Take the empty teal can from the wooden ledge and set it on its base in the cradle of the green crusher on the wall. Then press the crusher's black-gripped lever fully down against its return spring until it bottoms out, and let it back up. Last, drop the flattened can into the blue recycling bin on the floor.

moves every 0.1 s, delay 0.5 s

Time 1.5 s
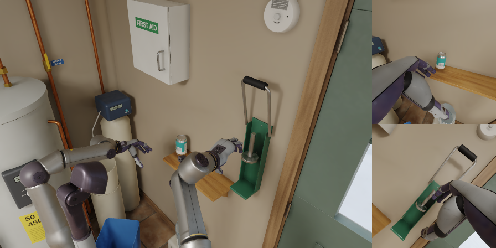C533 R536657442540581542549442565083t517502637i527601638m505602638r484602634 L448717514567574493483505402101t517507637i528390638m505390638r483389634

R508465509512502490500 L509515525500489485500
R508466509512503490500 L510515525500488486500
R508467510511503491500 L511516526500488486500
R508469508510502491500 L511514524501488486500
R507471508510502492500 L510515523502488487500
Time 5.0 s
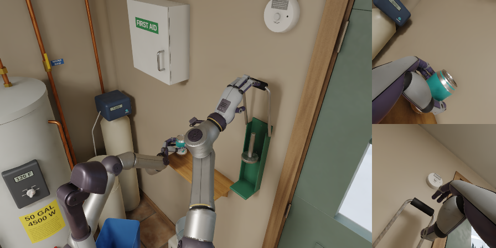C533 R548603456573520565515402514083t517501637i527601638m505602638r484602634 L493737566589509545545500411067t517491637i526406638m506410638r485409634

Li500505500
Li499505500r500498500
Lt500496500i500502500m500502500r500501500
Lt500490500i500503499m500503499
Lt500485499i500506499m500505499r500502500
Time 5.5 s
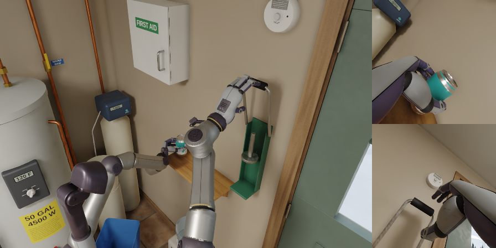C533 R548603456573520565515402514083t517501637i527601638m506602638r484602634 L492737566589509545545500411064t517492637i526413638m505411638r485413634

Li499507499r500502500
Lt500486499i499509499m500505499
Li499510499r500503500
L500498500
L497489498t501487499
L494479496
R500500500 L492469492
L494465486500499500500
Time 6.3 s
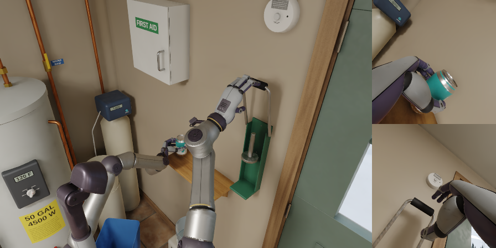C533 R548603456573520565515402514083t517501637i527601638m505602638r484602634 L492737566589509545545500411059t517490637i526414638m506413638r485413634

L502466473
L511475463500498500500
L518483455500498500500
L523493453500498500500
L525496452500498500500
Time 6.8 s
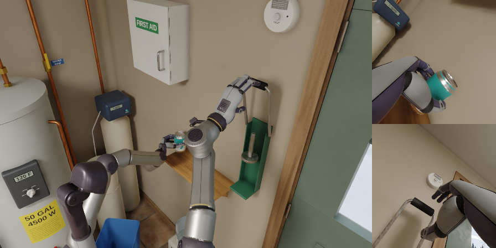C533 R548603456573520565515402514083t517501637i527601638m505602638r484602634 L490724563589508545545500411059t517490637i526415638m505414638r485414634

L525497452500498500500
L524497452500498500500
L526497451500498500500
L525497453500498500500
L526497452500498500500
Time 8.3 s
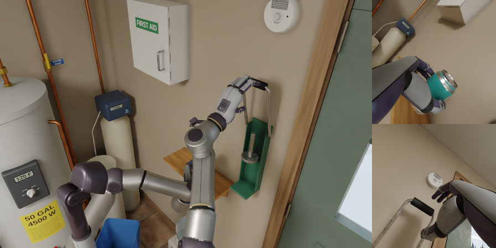C533 R548603456573521565515402514083t517501637i527601638m505602638r484602634 L526713484582509557557500418059t517490637i526415638m505414638r485414634

L523501480500499499500
L520501484
L518501487
L513500491500500500500
L507500495
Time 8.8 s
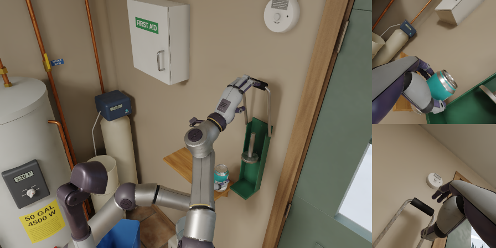C533 R549603456573521565515402514083t517501637i527601638m505602638r484602634 L540713469580509560560501420059t517490637i526415638m505414638r485414634

hold
hold
hold
L507500506
L514500511
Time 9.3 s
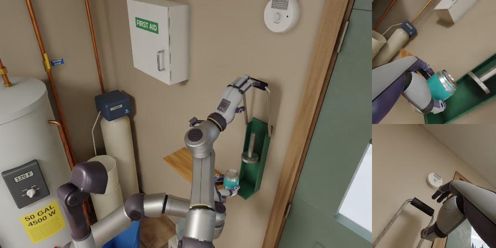C533 R548603456573520565515402514083t517501637i527601638m505602638r484602634 L548713462579509561561500421059t517490637i526415638m505414638r485414634

L518501514
L519501513
L520501513
L518500512
L516500512
L515501510
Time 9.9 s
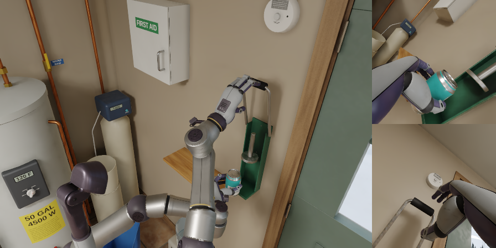C533 R548603456573520565515402514083t517501637i527601638m506602638r484602634 L552713465579509561561500421059t517490637i526415638m506414638r485414634

L513503509
L510504507
L507505506
L506507504
L504506502
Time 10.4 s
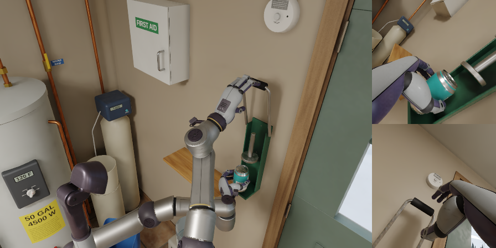C533 R548603456573520565515402514083t517501637i527601638m506602638r484602634 L562713472579509561561500421059t517490637i526415638m505414638r485414634

L502504501
L501502501
hold
hold
Lt500489500i500506499m500502500
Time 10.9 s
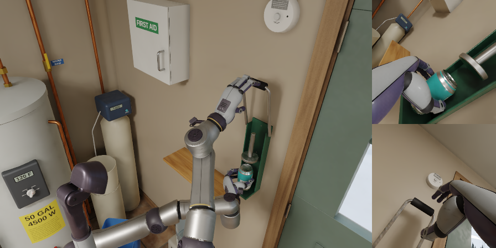C533 R548603456573520565515402514083t517501637i527601638m505602638r484602634 L567716475579509560561500420059t517490637i526415638m505414638r485414634

Lt500496500i500502500m500501500r500501500
Lt500501500i500499500m500499500r500499500
Lt500501500i500499500m500499500r500498500
L500501500t500502500i500498500m500498500r500497500
Lt500502500i500498500m500497500r500497500
Lt500505500i501493500m500493500r499493500
Lt499509500i501487500m500487500r499487500
Lt499506500i501488500r499488500
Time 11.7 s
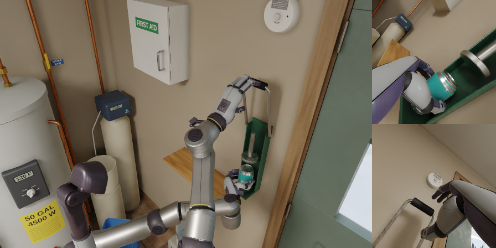C533 R548603456573520565515402514083t517501637i527601638m505602638r484602634 L567717475579508560561500420063t517492637i526413638m505413638r485413634

Lt499502500
Lt500499500
Lm500499500
hold
hold
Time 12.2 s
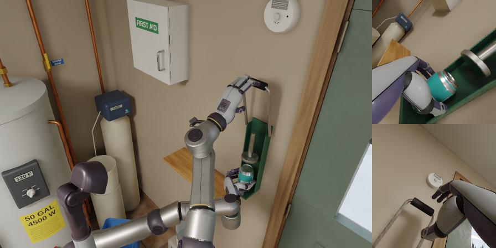C533 R548603456573520565515402514083t517501637i527601638m506602638r484602634 L567717475579508560561500420082t517500637i527401638m505401638r484401634

L499500499
L493499494
L486498488501501500500
L478497482502502500500
R501500501 L471497478502502500500
R507500506 L464492476504504499500
R514500514 L461488478507507499500
R520500520500501500500 L463484488510510498500
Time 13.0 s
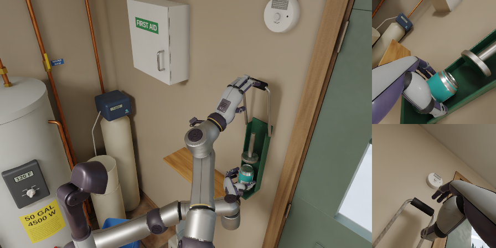C533 R549603456573520565515402514083t517501637i527601638m505602638r484602634 L565717474579508560560500420084t517499637i527399638m506398638r484398634

R525499523 L469481497511512498500
R528499527500501500500 L475480504512513498500
R527501526 L478480507513513497500
R519510519500501500500 L480480509513513497500
R509519508 L481479509513513497500
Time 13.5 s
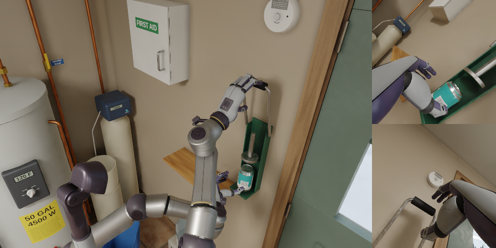C533 R554603461573521565515402514083t517501637i527601638m505602638r484602634 L545711462586500551551508414084t517499637i527399638m506398638r484398634

R492520493500501501500 L481479509514513497500
R478517481498501502500 L482480509513513497500
R472518477497500503500 L482479509513514497500
R473521477497499504500i499493501 L484478509513514497500
R475524479497500504500i499492501 L486476508513513497500
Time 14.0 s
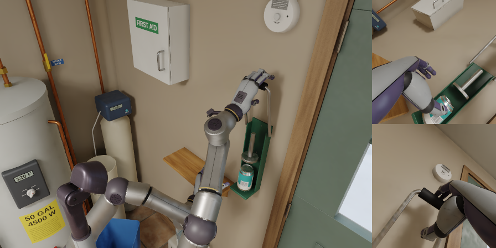C533 R565606472574521564516402514083t517501637i527601638m506602638r484602634 L534700464595487529531526409084t517499637i527399638m505398638r484398634

R476527480496500503500i499490501 L487474507513513497500
R478529482496500503500i499489502 L488473507513514497500
R480529484496500504500i499490502 L490472506514514497500
R483527487497500504500i499491502 L493470506514514497500
R487525489497500503500 L496468505513514497500
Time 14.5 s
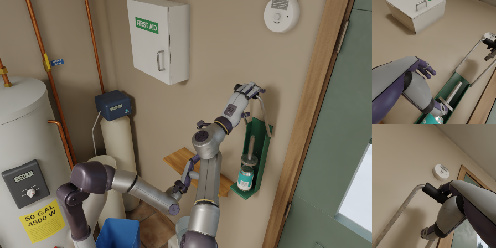C533 R553615461573526563520403516087t517501637i528607637m505602638r484603634 L525688468598478499510547412084t517499637i527399638m506398638r484398634

R489523491497500502500 L498466504513513497500
R491520493497500502500 L500463502513513497500
R493515496 L504463501513513497500
R495511497498500501500i500497500 L507462500512513497500
R497509498 L509464499511511498500
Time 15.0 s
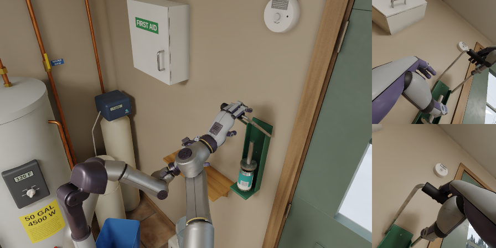C533 R542630452572533561525405521083t517501637i527600639m506602638r484602634 L520671470591477466491570429084t517499637i527399638m506398638r484398634

R497509498499500501500i500498500 L510464499510510497500
R497509498499500501500i500499500 L510467498508509497500
R497509499 L510472498507508498500
R497507499 L508476498506506498500
Ri499490501 L507481499505505498500
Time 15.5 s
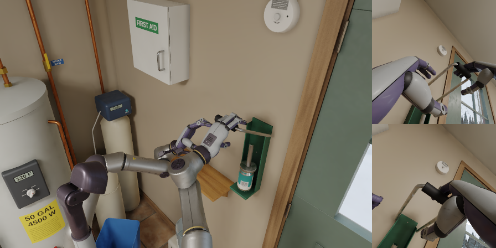C533 R538636449571535561527406523082t517501637i527598639m505602638r484602634 L521653470580484442480584449084t517499637i527399638m506398638r484398634

R498505500i499488502 L503489499
Ri499486502 L501497500
Ri499486502
Ri498484502
Ri498483502 L502500499
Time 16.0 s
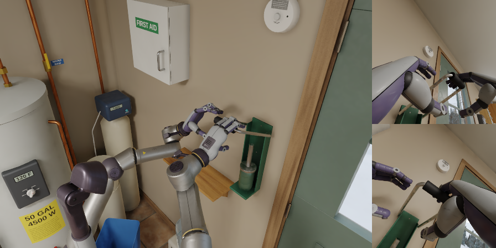C533 R537639448571537560529407524087t517501637i528608637m505602638r484602634 L525637468570491429477591466084t517499637i527399638m505398638r484398634

Ri498482503 L507500492
L513500485
Ri498482502 L517500480
Ri498481502 L518501479
Ri498480502 L514504481
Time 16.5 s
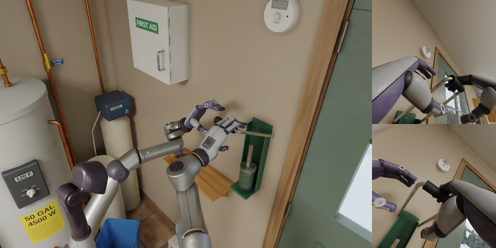C533 R537639448571538560529407524086t517501637i528606637m505602638r484602634 L526636468569491428477592467084t517499637i527399638m506398638r484398634

R498507500 L509508484
Ri498480502 L503509488
L498510493
Ri498479502 L496508496
Ri498479501 L498507498501500500500
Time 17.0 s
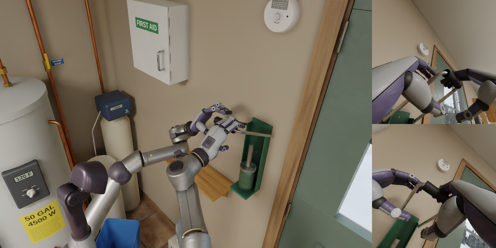C533 R537638448571538560530408524085t517501637i527604637m505602638r484602634 L533636459569491428477592467084t517499637i527399638m505398638r484398634

Ri498479501 L498507498502500499500
Ri498479501 L498507498i499507501
R498507500i498480501 L498508498503499498500i499511502
L498508498503499497500i499515503
L499507498502499497500i498518503
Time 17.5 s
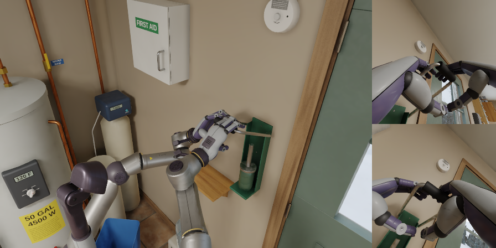C533 R537638448571538560530408524085t517501637i527603638m505602638r484602634 L534640455569491428477591467086t517499637i528394637m505398638r484398634

L499506498i498521504
Li498524504
Li497526504
R498507500 Li497528504
R497510499500499499500 L499508497i497529503
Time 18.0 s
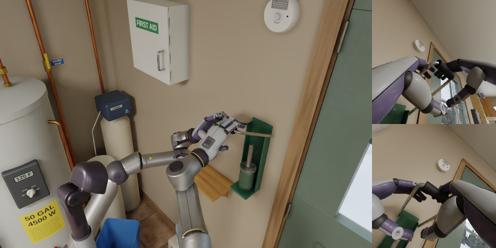C533 R537639448571538560530407524083t517501637i527601638m506602638r484602634 L533642454568494427476593471090t517499637i528386635m506398638r484398634

R496513498 L499510497501498495500i497529503
R496515498499500499500i498481502 L499512496503498495500i497530502
R495516498i498478502 L499513496503498495500i497532502
R495518498i498475502 L499514496503498494500i497533502
R494520498500499498500i497471503 L498516495503498493500i497535502
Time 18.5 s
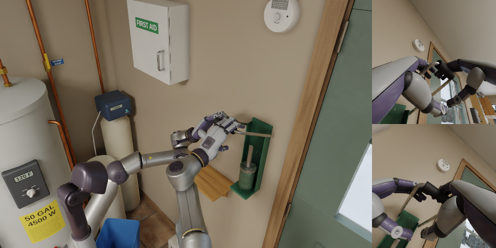C533 R537639447570538560530408524084t517501637i527601638m505602638r484602634 L533642455568495427476593471088t517499637i528391637m506398638r484398634

R494523497500499498500i497467503 L498520495505498492500i497536501
R494526497500499498500i497465503r500499500 L498522495506497492500i496537501
R494528497499499498500i497465502r500499500 L499525495508497491500i497535500
R496529498499499499500i497468501 L500526496509496491500
R496533498498500500500 L501529497511496491500i498524499
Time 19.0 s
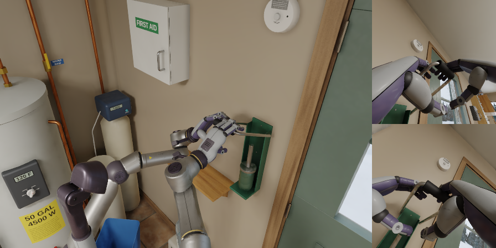C533 R536642446570541559532409525088t517501637i528611636m505602638r484603634 L533644455569498428477594476088t517499637i528392637m506398638r484398634

R497537499497500501500i497473499 L501532498513496490500i498522500
R498541500496499502500 L503536499514495490500i498519500
R499545501496500502500i498475499 L504538501515494489500i498518500
R500546502496500502500 L506540502515494489500i498517500
R501545503496499502500i498479500 L508540503515494490500i498516500
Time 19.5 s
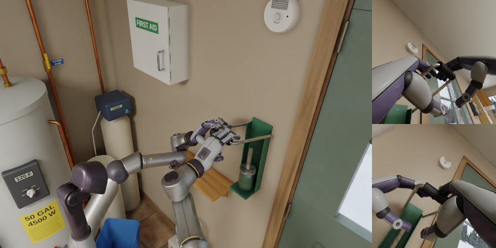C533 R533652444569541559532409526083t517501637i527600639m505602638r484602634 L531652455572502430487599490080t517499637i526407638m506398638r484398634

R503546504496500502500i498481500 L510541505515494490500i499515500
R505548506495500503500i498481500r501494501 L511541506515493489500i499515501
R507548508495500504500i498482500r501492501 L513540508514493489500i499515501
R508545508496500504500r501490501 L514537508512494490500i499515501
R509542508496500503500i498482501r501492501 L514536508511494491500
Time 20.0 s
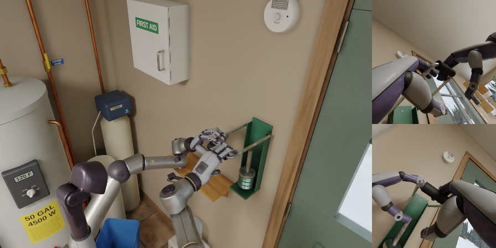C533 R531668443568545559535411528081t517501637i527596638m505602638r483606633 L532666457579507439503599515081t517499637i527404639m505398638r484398634

R510541508496500503500r501492501 L515534508510494492500
R510539508496500503500i498484501 L515531508509495492500
R512539510496500504500i498484501r501492501 L516531508509495493500
R512537510i498485501 L516529508508495494500
R513536510 L516528507506496494500i498521502
